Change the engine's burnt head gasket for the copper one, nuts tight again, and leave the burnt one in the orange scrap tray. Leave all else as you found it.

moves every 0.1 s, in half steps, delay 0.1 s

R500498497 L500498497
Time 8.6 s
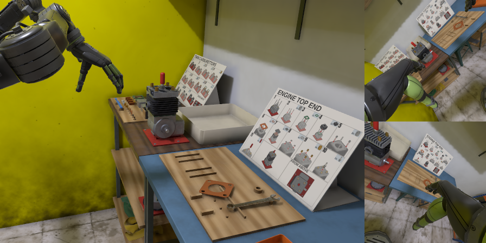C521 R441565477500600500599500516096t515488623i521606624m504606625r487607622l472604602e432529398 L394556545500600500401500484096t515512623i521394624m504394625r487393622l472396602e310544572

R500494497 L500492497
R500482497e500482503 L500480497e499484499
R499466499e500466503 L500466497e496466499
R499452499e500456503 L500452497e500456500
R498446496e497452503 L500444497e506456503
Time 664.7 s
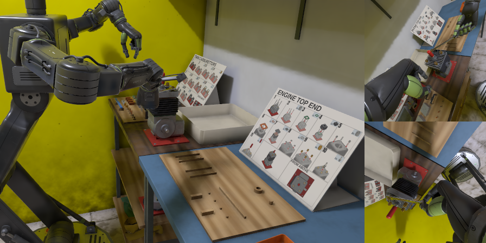C521 R477581531486507599501600493000t517540624i517550624m506545563r490544555l478542550e444546420 L450558591500600500404500529010t515471624i515435626m506456574r490460566l478461560e390528664

R491498503500504500500
R487498506500506500500
hold
R493496503
R496496501502500500500
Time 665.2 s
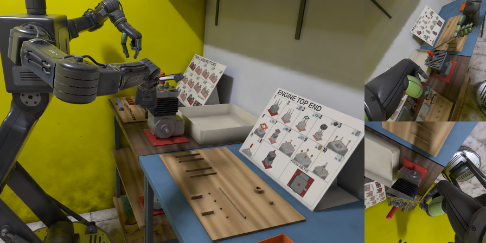C521 R476582532489508599501600492000t517540624i517550624m506545563r490544555l478542550e444546419 L450558591500600500404500529010t515471624i515435626m506456574r490460566l478461560e390528664

hold
R493498503
R489498506500506500500
R482498509500510500500
hold
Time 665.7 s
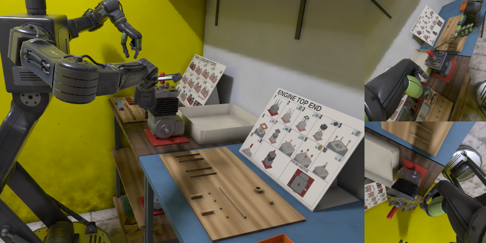C521 R474582532493508599501600492000t517540624i517550624m506545563r490544555l478542550e444545419 L450558591500600500404500529010t515471624i515435626m506456574r490460566l478461560e390528664

R491498505502502500500
hold
R496498501
R496498501500500500500
R489498506500506500500
R482498509500510500500e502490500
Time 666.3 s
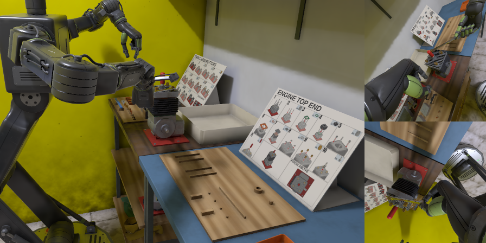C521 R474582533495508600500600492000t517540624i517550624m506545563r490544555l478542550e443545418 L450558591500600500404500529010t515471624i515435626m506456574r490460566l478461560e390528664

R486496508
hold
hold
R496498501502500498500
hold
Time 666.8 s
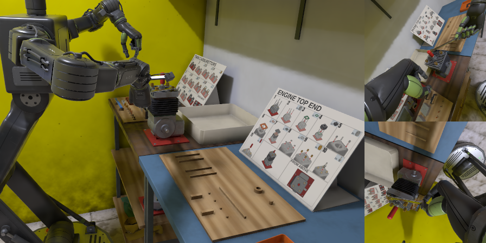C521 R472581534499508600500600492000t517540624i517550624m506545563r490544555l478542550e443544418 L450558591500600500404500529010t515471624i515435626m506456574r490460566l478461560e390528664

R495498503500500500500
hold
R496498501
R495498503
R489498506500506500500
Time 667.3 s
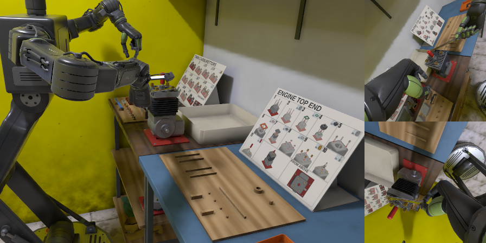C521 R472582534500508600500600492000t517540624i517550624m506545563r490544555l478542550e444544418 L450558591500600500404500529010t515471624i515435626m506456574r490460566l478461560e390528664

R484498511502510500500
R486498510502508500500
hold
hold
hold
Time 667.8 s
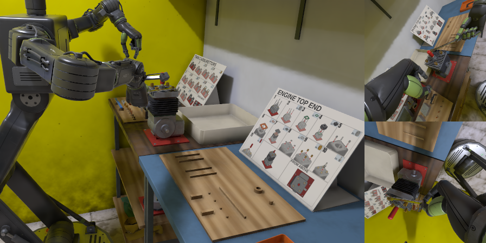C521 R471582535505507600499600493000t517540624i517550624m506545563r490544555l478542550e444544419 L450558591500600500404500529010t515471624i515435626m506456574r490460566l478461560e390528664

R483498515e499542504
R479496519500502498500e490588508
R489496506500510498500e480594509
R498498500e483556503
R498498500502504500500
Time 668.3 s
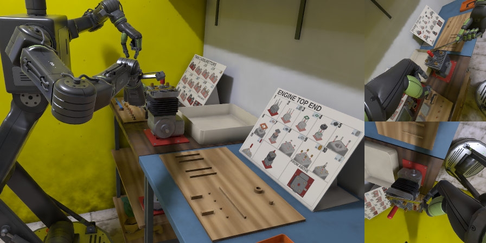C521 R469582537509508599500600492000t517540624i517550624m506545563r490544555l478542550e441559420 L450558591500600500404500529010t515471624i515435626m506456574r490460566l478461560e390528664

hold
hold
R484494522501494496500e500564533
R479492529e486628558
R492496509502506500500e455652569
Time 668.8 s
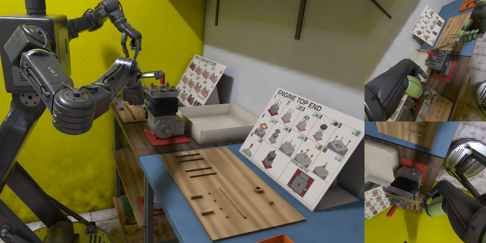C521 R467581539508508599501600492000t517540624i517550624m506545563r490544555l478542550e439572426 L450558591500600500404500529010t515471624i515435626m506456574r490460566l478461560e390528664

R506502491502512502500e448614554
R503504492502508502500e469554527
Rt503539476
R500498498
hold
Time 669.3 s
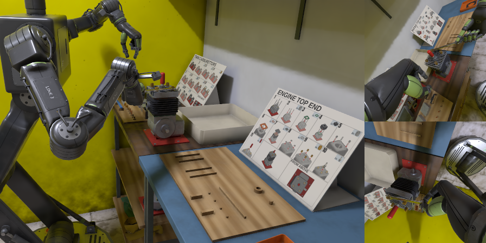C521 R468581538513507599500600493000t517540624i517550624m506545563r490544555l478542550e433587432 L450558592500600500404500529010t515471624i515435626m506456574r490460566l478461560e390528664

hold
hold
R502498500
R502498498500502500500
hold
R502498500
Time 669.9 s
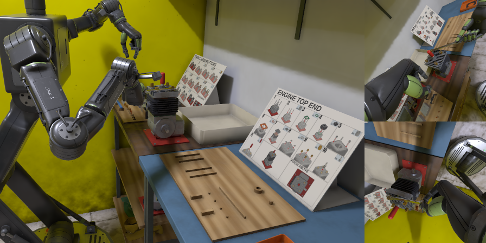C521 R468581537513507599499600493000t517540624i517550624m506545563r490544555l478542550e433587432 L450558591500600500404500529010t515471624i515435626m506456574r490460566l478461560e390528664

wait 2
R503498492500496498500
R505498483500492498500
R498498477
R490496478500498500500
hold
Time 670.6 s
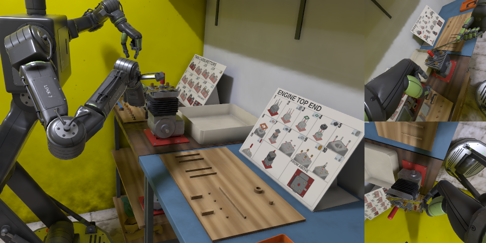C521 R469581534509507599500600493000t517540624i517550624m506545563r490544555l478542550e431585428 L450558592499600500404500529010t515471624i515435626m506456574r490460566l478461560e390528664

hold
hold
hold
R509482483500490500500
R520466467500478500500
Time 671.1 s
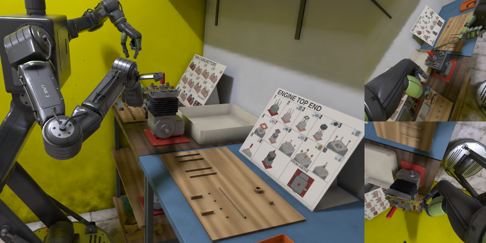C521 R468581533508508599500600492000t517540624i517550624m506545563r490544555l478542550e431583427 L450558592500600500404500529010t515471624i515435626m506456574r490460566l478461560e390528664

R529464460496464499500
R535468461494454499500
R538472466492446499500
R537476476492442497500
R534480494492442497500
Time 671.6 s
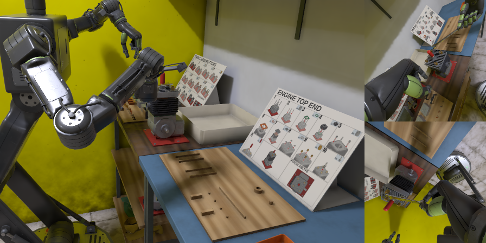C521 R476573522468513594505599488000t517540624i517550624m506545563r490544555l478542550e445575432 L450558591500600500404500529010t515471624i515435626m506456574r490460566l478461560e390528664

R533484510492442499500e578452566
R534486524490442496500e579428569
R535490530490446496500e572422575
R536496537492454497500e559434583
R535502543495464495500e544444583
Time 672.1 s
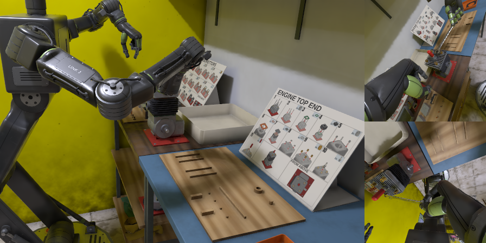C521 R485570526425521563514598485000t517540624i517550624m506545563r490544555l478542550e464558453 L450558592500600500404500529010t515471624i515435626m506456574r490460566l478461560e390528664

R529504542497474495500e535452577
R524504535498482498500e523460565
R513502518498490498500e512474539
Re504484511
hold
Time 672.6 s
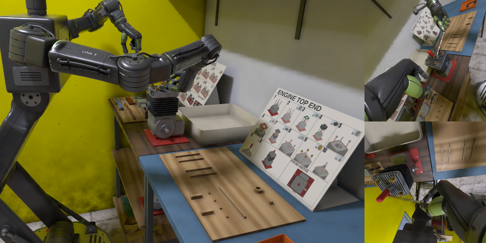C521 R491571535415525546520597485000t517540624i517550624m506545563r490544555l478542550e469548466 L450558592500600500404500529010t515471624i515435626m506456574r490460566l478461560e390528664

Re502492498
Rt502536480i507466478m500500499
Rt501530485i506471484m500501499
Rt499522490i504479489m500501498r500500499l501501500
R498498498t499519492i503482492m500500499
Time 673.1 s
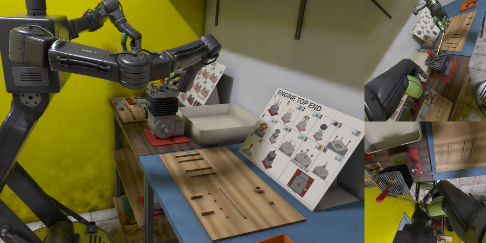C521 R491571535415525547520597485000t517539624i517550625m506545562r490544555l478542550e470547465 L450558592500600500404500529010t515471624i515435626m506456574r490460566l478461560e390528664

Rt500522490i504480490
Rt500522491i503482492m500500501
R496498497t500523490i503481490r499500501
R494498497t500521492i503483492l500499501
Rt500524490i503481490
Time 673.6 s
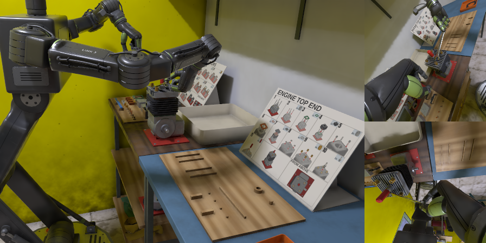C521 R491572534415525547520597485000t517538624i517549624m506546562r490543555l478543550e469548465 L450558592500600500404500529010t515471624i515435626m506456574r490460566l478461560e390528664

Rt500523491i503482492
Rt501524490i503481491
Rt500522491i502482492
R496502497501500506500i503483492
R494510499502500514500t501524490i504481491e502494511
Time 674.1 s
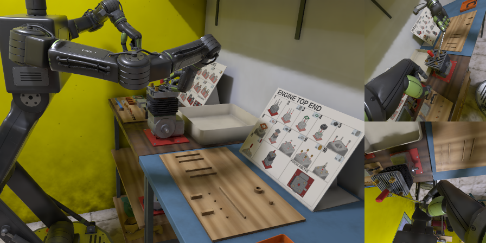C521 R491572534415524547519597485000t517538624i518550625m506546562r489543556l478542551e469548465 L450558592500600500404500529010t515471624i515435626m506456574r490460566l478461560e390528664

R496516501502498514500t502528487i504477487e503494517
R501514506503494507500t502530485i505475486e505496527
R501510508502494502500e504496525
Rt500523490i503483492r500500499e504490513
Rt501526489i504480490
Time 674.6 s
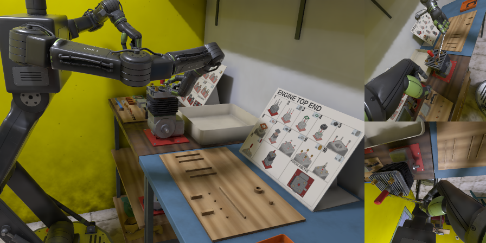C521 R491575536412516544511598486000t517538624i517549624m506546562r489543556l478542551e470546470 L450558592500600500404500529010t515471624i515435626m506456574r490460566l478461560e390528664

Rt502530486i505476487
Rt503534482i506472483
Rt504537479i507469480
Rt504540476i508466477
Rt504542474i508465475
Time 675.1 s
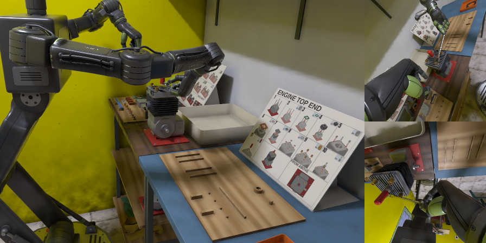C521 R491575536412517544512598486000t517539624i517549624m506546562r489543555l478542551e470546469 L450558592500600500404500529010t515471624i515435626m506456574r490460566l478461560e390528664

Rt504541475
R496498497
hold
hold
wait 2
R496500499503500496500
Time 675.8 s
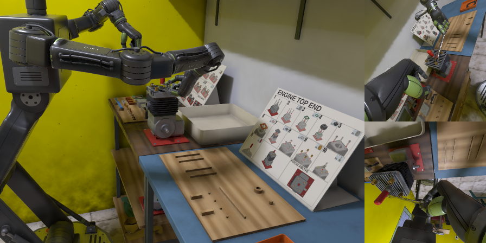C521 R491575536412517544512598486000t517539624i517549624m506546562r489543555l478542551e470546469 L450558592500600500404500529010t515471624i515435626m506456574r490460566l478461560e390528664

R496502499503500492500
R496502499503500492500
R494500497503500492500
R496500497503500494500
hold
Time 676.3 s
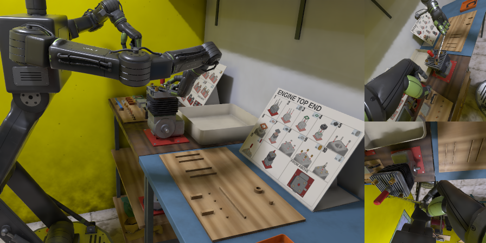C521 R490576536413521544518598489000t517539624i517549624m506546562r489543555l478542551e470546466 L450558592500600500404500529010t515471624i515435626m506456574r490460566l478461560e390528664

hold
R496498499
hold
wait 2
R496498497
R494498499502502500500
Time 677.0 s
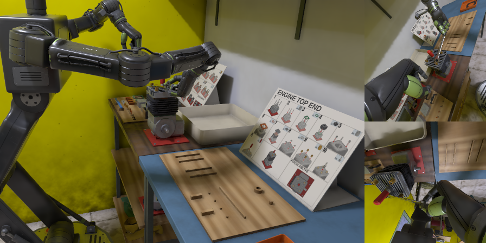C521 R490576536413521544518598489000t517539624i517549624m506546562r489543555l478542551e470546466 L450558592500600500404500529010t515471624i515435626m506456574r490460566l478461560e390528664

R494498501
R496498501
R496498501
R498498502
hold
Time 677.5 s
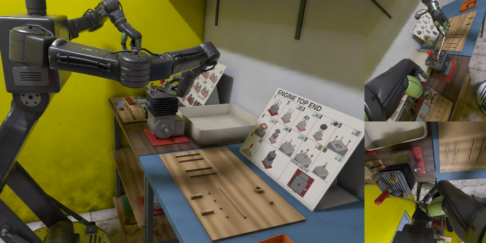C521 R489576537413521545518598489000t517539624i517549624m506546562r489543555l478542551e470547466 L450558592500600500404500529010t515471624i515435626m506456574r490460566l478461560e390528664

R500498502
R502498502
R502498502
hold
hold
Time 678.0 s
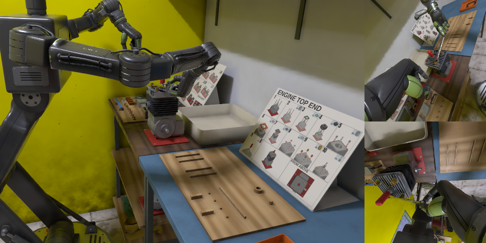C521 R490576538413521545518598489000t517539624i517549624m506546562r489543555l478542551e470547467 L450558592500600500404500529010t515471624i515435626m506456574r490460566l478461560e390528664

hold
R507498505500494498500
R516498511500486498500
R518498513500484500500
R514498511500486500500
R507496507502490500500
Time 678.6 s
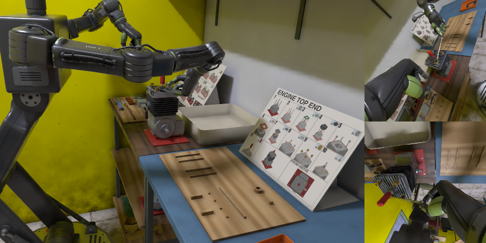C521 R494576540409521537519598491000t517539624i517549624m506546562r489543555l478542551e471544479 L450558592500600500404500529010t515471624i515435626m506456574r490460566l478461560e390528664

R502496502502494500500
R498498500
R494498499
R494498499
hold
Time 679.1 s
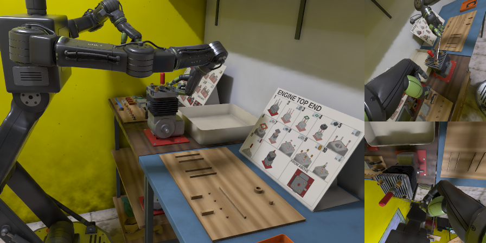C521 R494576541408521533519598492000t517539624i517549624m506546562r489543555l478542551e471544482 L450558592500600500404500529010t515471624i515435626m506456574r490460566l478461560e390528664

hold
R496498499
R491496503500498500500
R491496505
R491498505500498498500
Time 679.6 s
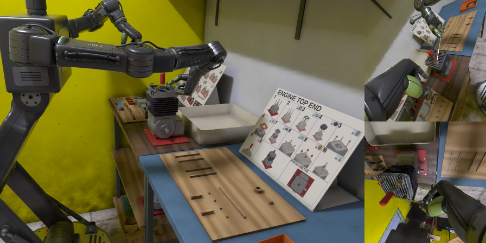C521 R493576542408521532519598492000t517539624i517549624m506546562r489543555l478542551e471544483 L450558592500600500404500529010t515471624i515435626m506456574r490460566l478461560e390528664

R494498501
Ri508465476
R494498501
hold
hold
R489498496502504500500
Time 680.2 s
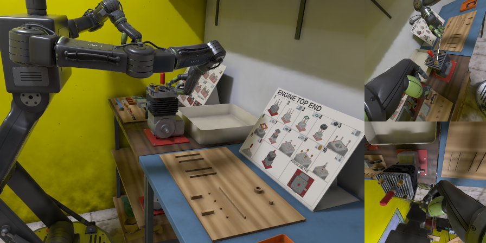C521 R493576542408522532520598492000t517539624i517549624m506546562r489543555l478542551e471544482 L450558591500600500404500529010t515471624i515435626m506456574r490460566l478461560e390528664

R479498492502512500500
R470498487500520502500
R462498483500526502500e490514415
R456498484500528500500
R452498486500530500500
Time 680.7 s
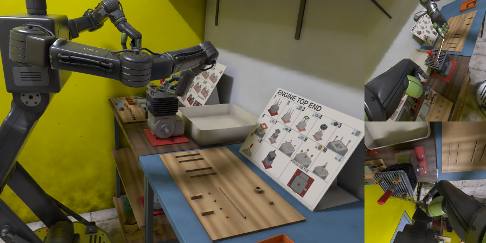C521 R486576539415521549518598488000t517539624i517549624m506546562r489543555l478542551e469547462 L450558591500600500404500529010t515471624i515435626m506456574r490460566l478461560e390528664

R451498488502532500500
R451498489502532500500
R452498494500532500500
R452498496500532502500
R451498500500530500500
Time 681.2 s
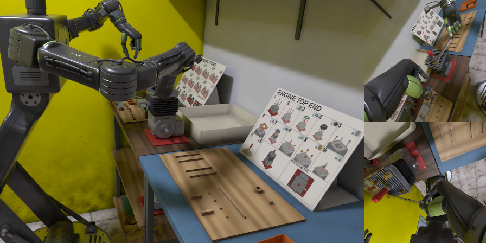C521 R474576537434521573513598484000t517539624i517549624m506546562r489543555l478542551e461551441 L450558591500600500404500529010t515471624i515435626m506456574r490460566l478461560e390528664

R451498502500530500500
R457496505502528500500
R462498506502522500500
R471498505500518500500
R479498504500514500500
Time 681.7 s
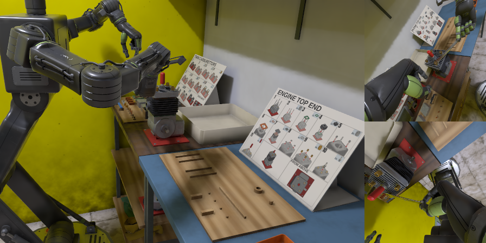C521 R464576538454520586508598482000t517539624i517549624m506546562r489543555l478542551e454551431 L450558591500600500404500529010t515471624i515435626m506456574r490460566l478461560e390528664

R487498504
R493498503500502500500
hold
hold
R485498505500508500500
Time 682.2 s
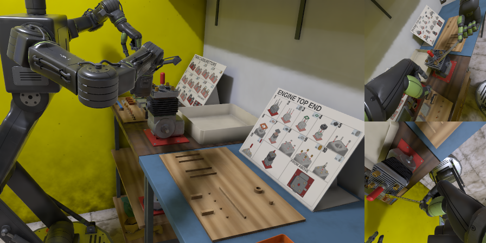C521 R463576538457520588507598481000t517539624i517549624m506546562r489543555l478542551e453551430 L450558591500600500404500529010t515471624i515435626m506456574r490460566l478461560e390528664

R474498508500516500500e492490486
R479498506500512500500
hold
hold
hold
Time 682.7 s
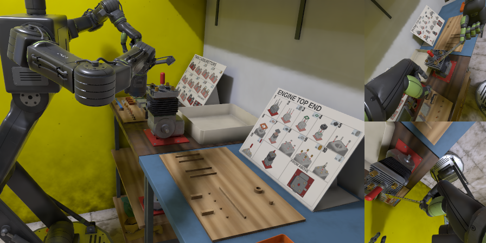C521 R460576539464520591505598480000t517539624i517549624m506546562r489543555l478542551e452549428 L450558591500600500404500529010t515471624i515435626m506456574r490460566l478461560e390528664

R485498505500510498500
R474498510500518498500
R478498508500512500500t504542474i508466477
hold
hold
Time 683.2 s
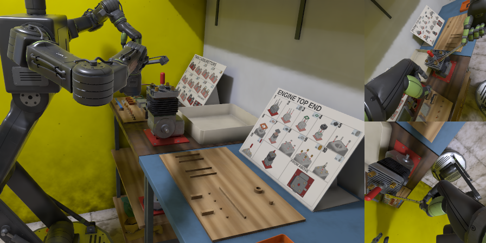C521 R457576540472520594504598480000t517539624i517549624m506546562r489543555l478542551e451549427 L450558591500600500404500529010t515471624i515435626m506456574r490460566l478461560e390528664

hold
R487498506500510500500
R474498512500518500500
R478498510502512498500
hold
R498498502500500500500
